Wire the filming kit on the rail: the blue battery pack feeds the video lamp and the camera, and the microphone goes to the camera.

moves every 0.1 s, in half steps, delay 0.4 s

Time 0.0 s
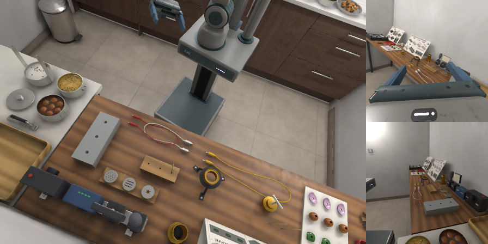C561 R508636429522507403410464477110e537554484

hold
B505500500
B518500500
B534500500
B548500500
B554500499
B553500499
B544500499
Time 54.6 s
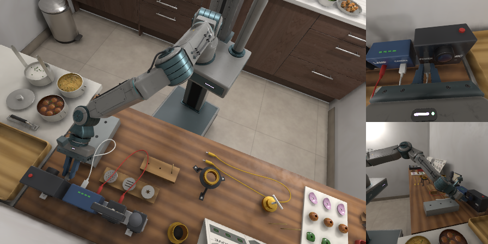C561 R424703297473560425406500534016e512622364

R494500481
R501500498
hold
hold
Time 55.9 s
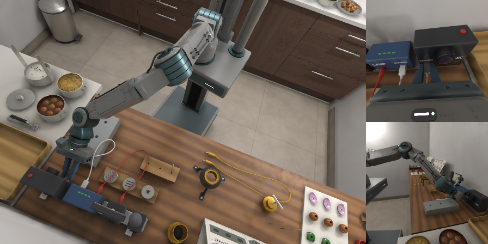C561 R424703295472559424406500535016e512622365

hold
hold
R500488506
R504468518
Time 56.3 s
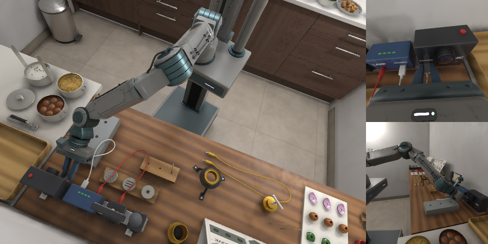C561 R424703295472559424406500534028e512622365

R514442534500502500500
R527424547500504500500e542424512
R549428550500512500500e566418509
R577456549500522500500e596426504
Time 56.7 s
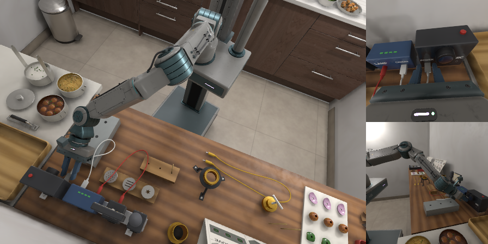C561 R425702296473559424406500534027e512621365

R596482547500530500500e616438500
R604498547500534500500e626454500
R604502549500536500500e632466503
R603504551502538501500e636478509
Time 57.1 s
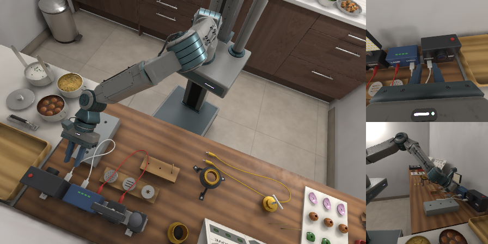C561 R431688306468559426408500539027e520607367

R603504551503538499500e648498511
R603502551500538500500e666524513
R603502551500536500500e677544520
R606502550502536501500e671548536
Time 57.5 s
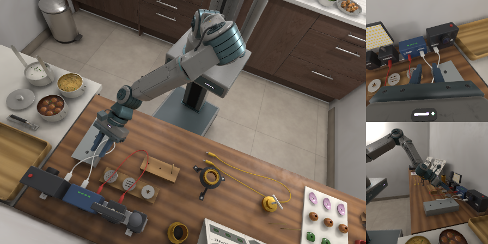C561 R452686315451558435420500560027e544597367

R604502547501538503500e658542552
R606504541499540502500e634530565
R609508534499540502500e607510571
R611512528501538503500e574488569
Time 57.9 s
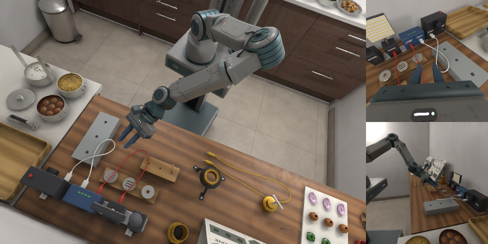C561 R473686325437558449437500578027e576599370

R612516518502538501500e540466557
R611518507499538502500e508458539
R612524499500538500500e484456516
R612524493502538501500e468466496
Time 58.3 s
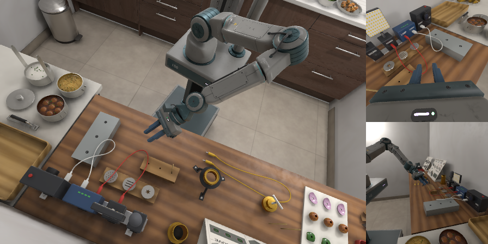C561 R495687333425558467460500592027e604605383

R613526489502538501500e461480479
R614528487500538500500e460496468
R616528488500536500500e461510460
R616530488500536500500e463524454
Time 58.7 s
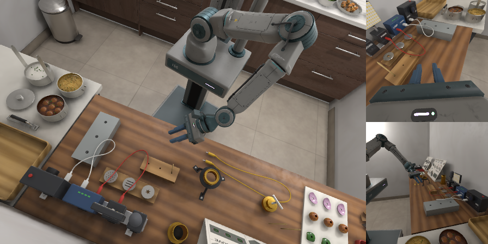C561 R518691335419557487485500599027e608598391

R612536486500536500500e465542446
R605546482500536500500e475564441
R588550481502530501500e480574445
R563548481501520503500e487572456
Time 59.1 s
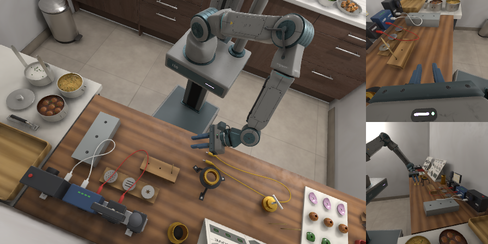C561 R541697333418557509510500599027e600596386

R536536487501512503500
R516518495
hold
hold
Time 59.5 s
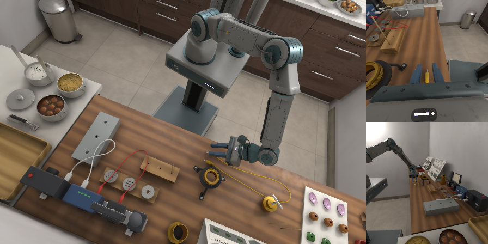C561 R561706329422557526532500595027e595607375

hold
R498504499500500500493
R494506500500502500500
R492508499
